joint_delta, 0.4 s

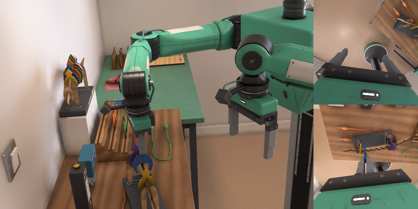R joints 92 9 -90 71 -88 92 -104, 661 25 235, 0 -1 -100, -23 -97 1, 5. L joints 114 62 -95 107 -74 101 -134, 528 348 374, 0 -1 -100, -1 -100 1, 110. Torso joints 710. Camera 1054 951 852, -40 -81 -43, -88 47 -7

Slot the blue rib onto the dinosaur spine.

R497500499501498497502495 L500500500500500500499500
